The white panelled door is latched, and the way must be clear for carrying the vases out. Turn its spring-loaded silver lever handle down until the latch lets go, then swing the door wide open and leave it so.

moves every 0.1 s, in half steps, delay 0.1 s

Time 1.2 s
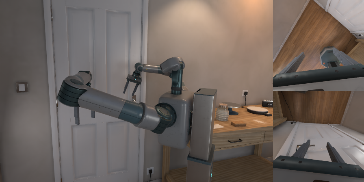C511 R484589676463592516408467477074e590538682 L426601525499600500545500589128e436539443

R504524531485566528500 L532548378
R506526533485566528492 L532548378
R506526533483568526500 L532548378
R507526534482568525500 L532548378
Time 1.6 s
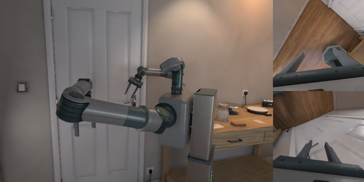C511 R484593682456587524414452518056e596543683 L431610504500600500546500589128e442549422

R507526534482568522500e501528510 L532548378
R508528536484568521500 L532548378
R508530536484570521500 L533548380
R508528536485570519500 L533548380
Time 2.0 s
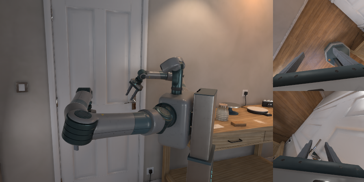C511 R485598688457584533437446555056e597548685 L436619482500600501546500589128e454561402

R511526533486566518500 L530544388
R510522529488556514500 L527538402
R508516520493540510500 L520526430
R505508512
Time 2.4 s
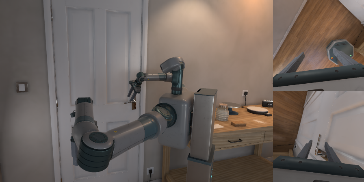C511 R486603694463583542468447578056e594550686 L441626464500600501546499589128e471574387

L505502487
R501500501500502500500
hold
hold
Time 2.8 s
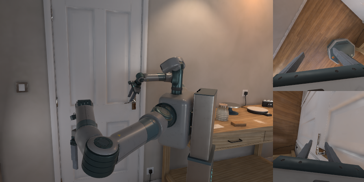C511 R486604695465583543474447581056e593550686 L442628461500600500545500589128e475577384

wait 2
R504498499 L503498500
R504496499
hold
R504496499
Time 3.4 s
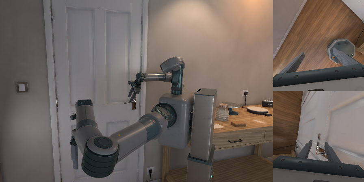C511 R487604695465583543474447581056e593550686 L442627461500600500545500589128e475577384

hold
hold
R501502501500500500494
R494520511e489498500
R485542522500502500493
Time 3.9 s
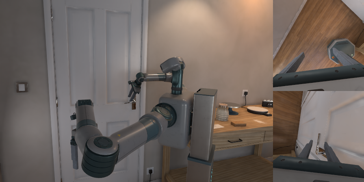C511 R487604695465583543474447581050e593550686 L442627461500600500545500589128e475577384

R478556529
R477560532500500500495
R479556530
R482548525
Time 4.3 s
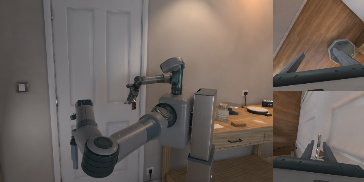C511 R483614700465583543474447581040e590551686 L442627461500600500545500589128e475577384

R488530516 L504496499
hold
hold
R501498499501500501460
